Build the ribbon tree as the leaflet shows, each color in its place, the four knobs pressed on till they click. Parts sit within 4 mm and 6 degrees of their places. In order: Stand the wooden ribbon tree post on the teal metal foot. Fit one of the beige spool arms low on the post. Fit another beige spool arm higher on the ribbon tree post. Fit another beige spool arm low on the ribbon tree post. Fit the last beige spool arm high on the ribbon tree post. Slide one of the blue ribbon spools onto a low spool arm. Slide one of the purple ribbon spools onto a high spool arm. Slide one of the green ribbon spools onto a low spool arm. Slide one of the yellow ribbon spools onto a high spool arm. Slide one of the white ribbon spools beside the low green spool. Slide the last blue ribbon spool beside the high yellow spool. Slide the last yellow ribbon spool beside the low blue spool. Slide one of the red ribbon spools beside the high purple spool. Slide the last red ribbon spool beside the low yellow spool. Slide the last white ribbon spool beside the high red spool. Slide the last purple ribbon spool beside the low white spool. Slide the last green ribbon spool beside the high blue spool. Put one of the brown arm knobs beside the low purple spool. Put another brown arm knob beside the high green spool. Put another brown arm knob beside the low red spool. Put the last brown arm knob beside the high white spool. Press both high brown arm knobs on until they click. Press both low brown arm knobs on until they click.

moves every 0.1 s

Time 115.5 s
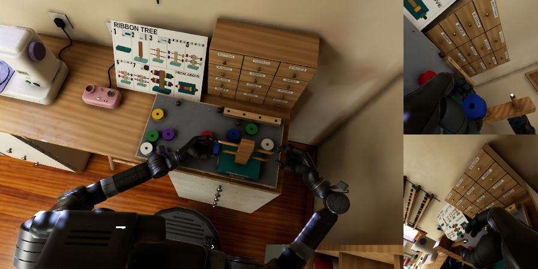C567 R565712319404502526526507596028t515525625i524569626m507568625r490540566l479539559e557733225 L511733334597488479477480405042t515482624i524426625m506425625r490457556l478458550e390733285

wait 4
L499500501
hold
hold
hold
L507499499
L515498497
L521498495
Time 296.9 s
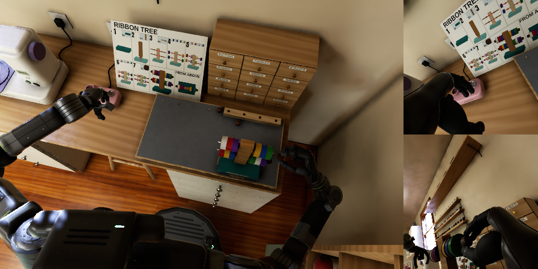C567 R568713319404498527520428566015t515531624i524561625m506561625r489542556l478542551e562730233 L408719369500600500502500400058t515490624i524417625m506417626r490460566l479461559e343678299

hold
hold
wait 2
R498499501
R496499501500501501500
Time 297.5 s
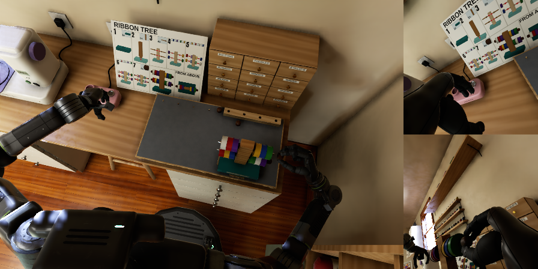C567 R568714319404498527520428566015t515531624i524561625m506561625r489542556l478542551e562730233 L408719369500600500502500400058t515490624i524417625m506417626r490460566l479461559e343678299

R495499502
R495499502500501501500
R495498502
R494499501
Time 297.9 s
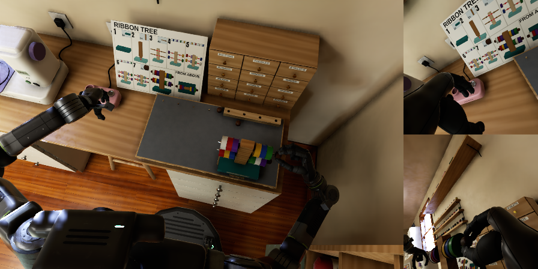C567 R566713320404497528522428566015t515531624i524561625m506561625r489542556l478542551e561731233 L407719369500600500502500400058t515490624i524417625m506417626r490460566l479461559e343678299

R495499501
R495499501
R495499502
R495500501
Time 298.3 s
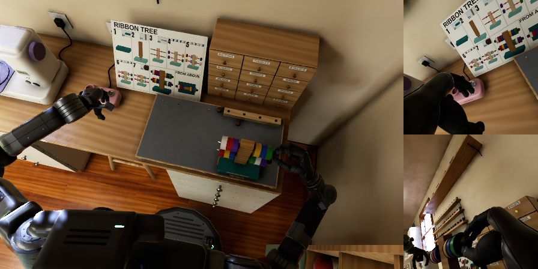C567 R564713320404497528522428566015t515531624i524560625m506561625r489542556l478542551e559732232 L407719369500600500502500400058t515490624i524417625m506417626r490460566l479461559e343678299

R496500501
R497500501
hold
hold
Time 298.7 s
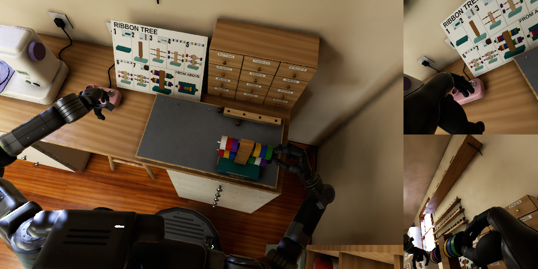C567 R563713321404497528522428566015t515531624i524561625m506561625r489542556l478542551e559732232 L407719369500600500502500400058t515490624i524417625m506417626r490460566l479461559e343678299

R499499500
hold
hold
hold
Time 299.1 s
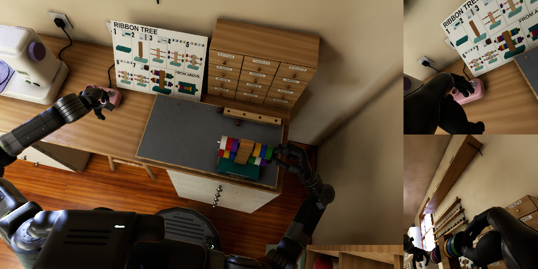C567 R563713321404497528522428566014t515531624i524561625m506561625r489542556l478542551e559732232 L408719369500600500502500400058t515490624i524417625m506417626r490460566l479461559e343678299

hold
hold
hold
hold
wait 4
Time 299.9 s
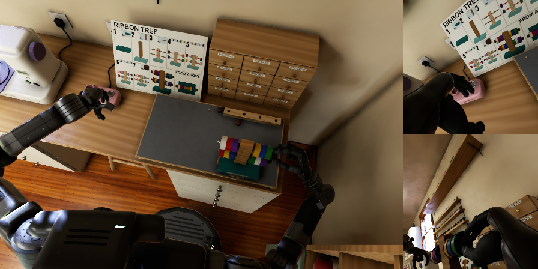C567 R563713321404497528522428566014t515531624i524561625m506561625r489542556l478542551e559732232 L408719369500600500502500400058t515490624i524417625m506417626r490460566l479461559e343678299

hold
hold
hold
hold
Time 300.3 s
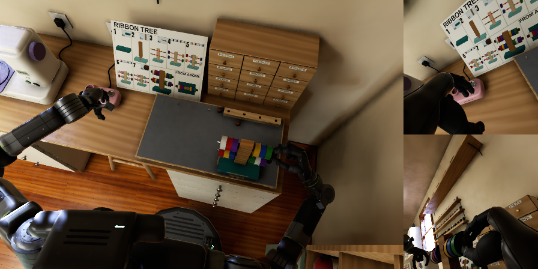C567 R563713321404497528522428566014t515531624i524561625m506561625r489542556l478542551e559732232 L408719369500600500502500400058t515490624i524417625m506417626r490460566l479461559e343678299

Rt500510497i499493498m500496498
hold
hold
hold
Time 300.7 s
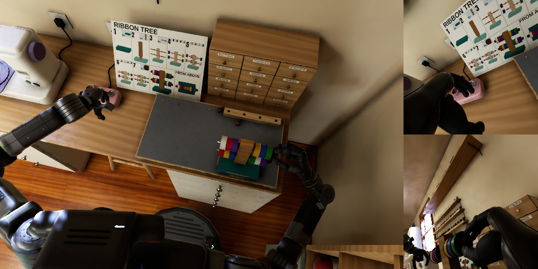C567 R563713321404497528522428566014t514532624i524561625m506561625r489542556l478542551e559732232 L408719369500600500502500400058t515490624i524417625m506417626r490460566l479461559e343678299

hold
hold
hold
hold
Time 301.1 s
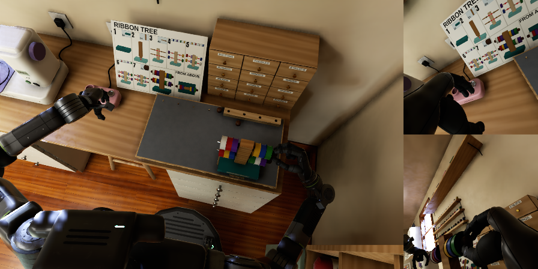C567 R563713321404497528522428566014t514532624i524561625m506561625r489542556l478542551e559732232 L408719369500600500502500400058t515490624i524417625m506417626r490460566l479461559e343678299

Rt501509498
Rt501504499i499497499m500498499
Rt500499500i500501500m500501500
hold
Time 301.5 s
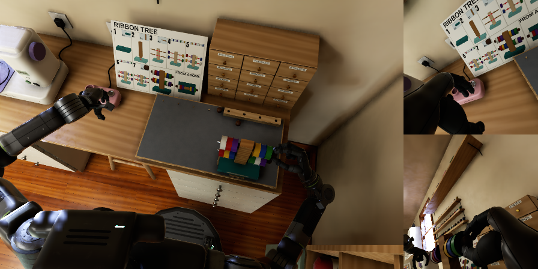C567 R563713321404497528522428566016t515531624i524562625m506562625r489542556l478542551e559732232 L408719369500600500502500400058t515490624i524417625m506417626r490460566l479461559e343678299

Rt500498500i500502500m500502500
Rt500498500i500502500m500502500
Rt500497500i500503500m500503500
Rt500495500i500506500m500505500r500498503l500499501
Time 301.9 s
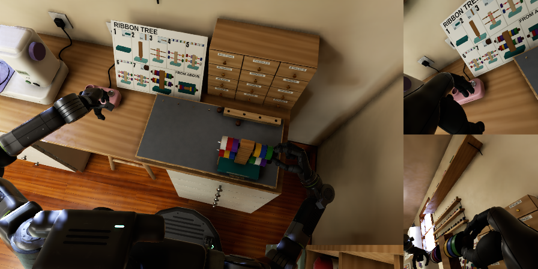C567 R563713321404497528522428566021t514528624i524564625m506564625r489542556l478542551e559732232 L407719369500600500502500400058t515490624i524417625m506417626r490460566l479461559e343678299

Rt500496500m500505500r500498506l501498505
Rt501498500r501498506l500499504
Rr500500503l501499506
R505500499r500500502
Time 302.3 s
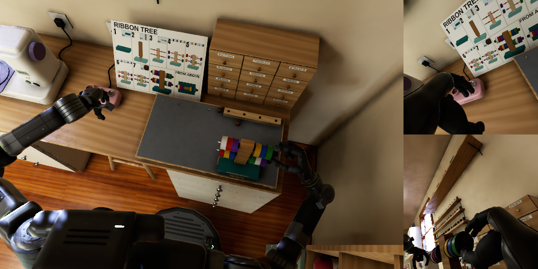C567 R563713321404497528522428566029t515525624i524569625m506569625r490540562l478540555e559732232 L407719369500600500502500400058t515490624i524417625m506417626r490460566l479461559e343678299

R512500497r500500502l501499504
R517500496l500500502
R517499496r500500502
R512499497r500500502l500500501
